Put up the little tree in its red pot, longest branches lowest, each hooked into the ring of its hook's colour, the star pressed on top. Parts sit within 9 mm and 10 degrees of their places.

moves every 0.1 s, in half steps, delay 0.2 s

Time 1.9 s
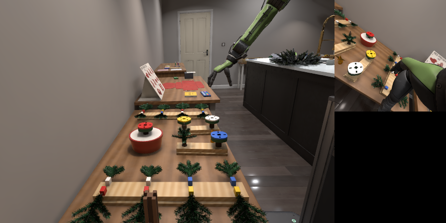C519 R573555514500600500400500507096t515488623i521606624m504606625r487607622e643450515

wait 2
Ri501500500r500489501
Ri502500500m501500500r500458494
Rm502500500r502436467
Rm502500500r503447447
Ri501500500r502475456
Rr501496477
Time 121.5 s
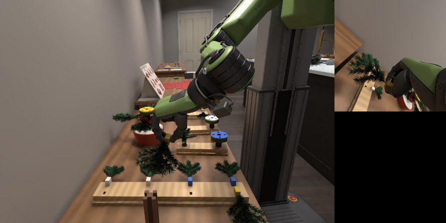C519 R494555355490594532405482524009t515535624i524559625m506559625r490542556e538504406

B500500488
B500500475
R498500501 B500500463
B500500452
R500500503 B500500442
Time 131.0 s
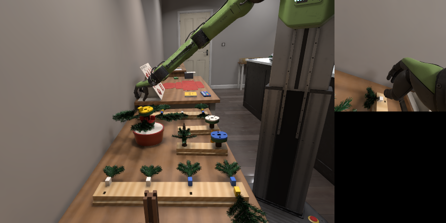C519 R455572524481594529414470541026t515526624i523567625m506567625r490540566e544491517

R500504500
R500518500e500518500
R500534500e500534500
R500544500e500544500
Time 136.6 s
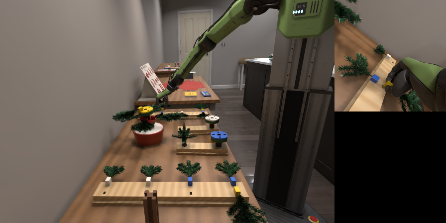C519 R486597550499600506400499510009t515535624i523559625m506559625r490541559e556495529

R466472482508510506500
R451480474515516514500t501518493r500501499
R447484467516516518500
R455488467513514515500
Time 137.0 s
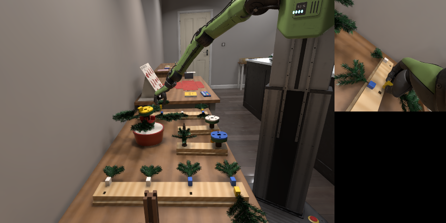C519 R483592548500600509401499513009t515536624i523559625m506559625r490542556e552488530

R473492478506510510500
hold
hold
hold
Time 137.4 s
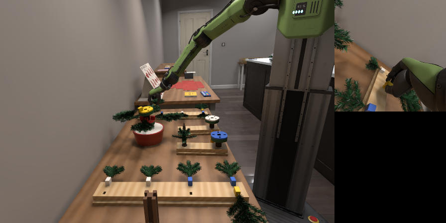C519 R473589542491598518404487523009t515536624i523559625m506559625r490543556e550490528

R500494500e502496499
R500482500e502484499
R500466500e500468500
R502454499e498454501
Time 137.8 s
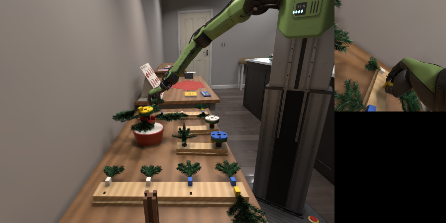C519 R473589542491598518404487523009t515536624i523559625m506559625r490543556e550489528

R502452499e500454500
R502462499e502464499
R500482500e503484497
hold
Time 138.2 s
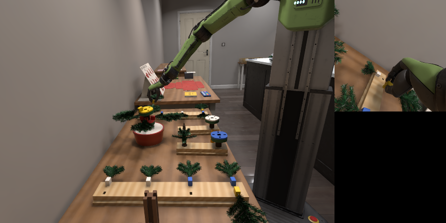C519 R473580542491598518404487523009t515536624i523559625m506559625r490543556e549481528

R500500500
R500498500
hold
hold
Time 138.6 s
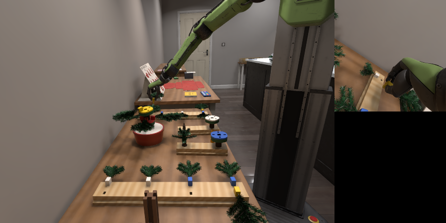C519 R473578542491598518404487523009t515536624i523559625m506559625r490543556e550479528

R490496485503504503500
R475494466505510509500
R464490444508518515500
R459486429509524516500
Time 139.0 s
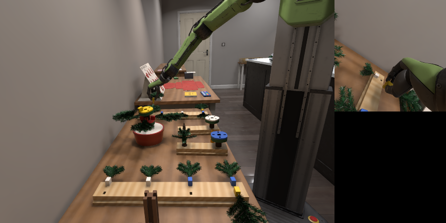C519 R472578542490598518404485524009t515536624i523559625m506559625r490543556e550479527

R461478420509526513500
R467472414508528512500
R476466415507528508500
R484462415504528505500
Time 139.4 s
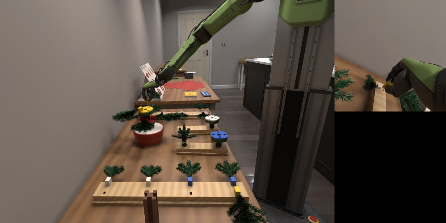C519 R464575528484595526411474537009t515536624i523559625m506559625r490543556e548486522

R493460413503528500500
R502458408500530497500
R516460403499528493500
R526462400497526487500
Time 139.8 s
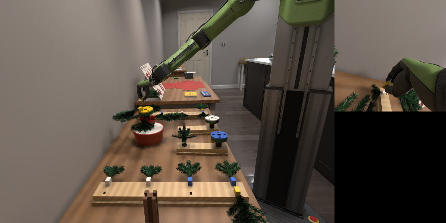C519 R460567510486594533421470554009t515536624i523559625m506559625r490543556e544493513

R536468399494524484500
R539470399493522483500
R538476408491518481500
R532486418491512481500
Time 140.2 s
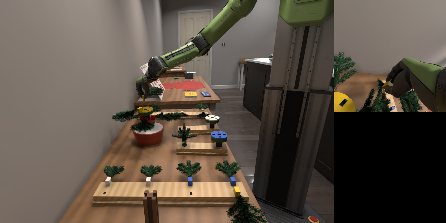C519 R465559489499595532431477569009t515536624i523559625m506559625r490543556e541501500

R525498435491508484500t500517493m500490495
R517508450492504488500
R509508471495502494500
R504504486
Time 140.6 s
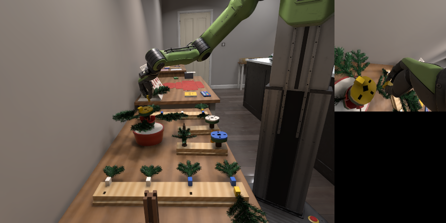C519 R473556472514596525436490576009t515535624i523559625m506559625r490543556e539506488

R500500497
R500500500500500500500
hold
hold
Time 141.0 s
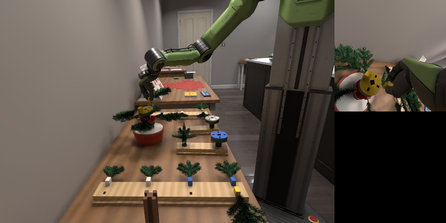C519 R474557468517596522437493577009t514535624i523559625m507559625r490543556e539507485

Rt502518494i499492497
R500500500
hold
hold
R493504495497498500500
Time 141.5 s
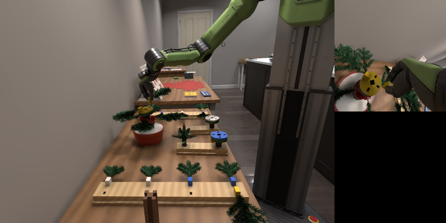C519 R474557468517596522437493577009t514535624i523558625m507559625r490543556e539507485

R486510493
R489514494496498498500
R495516497
R500512500498500501500
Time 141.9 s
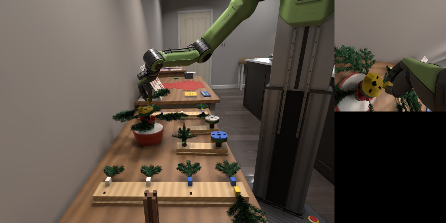C519 R472559467517596521436495577009t515535624i523558625m507559625r490543556e539507484

R501508502498500501500
R501510502
R501514502
hold
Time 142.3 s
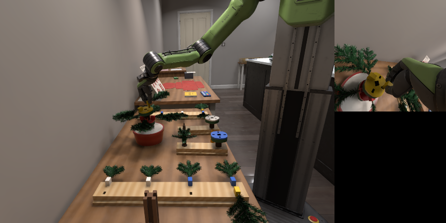C519 R472561467517597520436496576009t515535624i523558625m507559625r490543556e539507483

R500504500
hold
hold
R502500499500500500500
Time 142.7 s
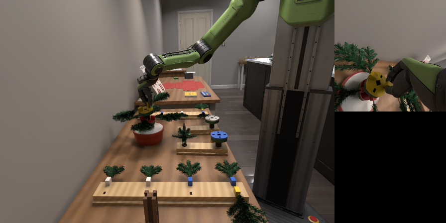C519 R472563467517597519436496576009t515535624i523558625m507559625r490543556e540508483

hold
R500500500
R500504500
R501510502498500501500
R501512502
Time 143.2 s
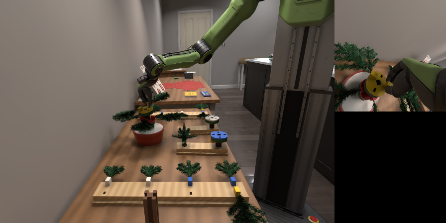C519 R472563467517597519436496576009t515535624i523558625m507559625r490543556e540508483

R501510502
Rt503518494
Rt502514496i499494498m499493497
Rt501505499i500498499m500497499
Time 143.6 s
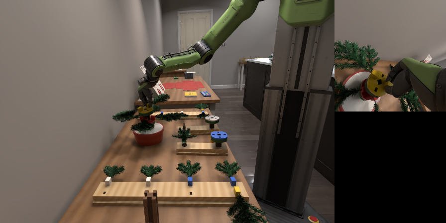C519 R472565467517597518436497576009t515535624i523558625m507559625r490543556e540508483

Rt500499500i500501500m500501500
Rt500498500i500502500m500502500
Rt500497500i500503500m500503500
Rt500496500i500504500m500504500
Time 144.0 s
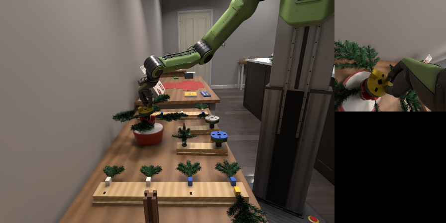C519 R472565467517597518436497576011t515534624i524559625m507559625r490543556e540508483

Rt500495500i500505500m500505500r500498504
Rr500497506
Rr500497507
Rr500499506
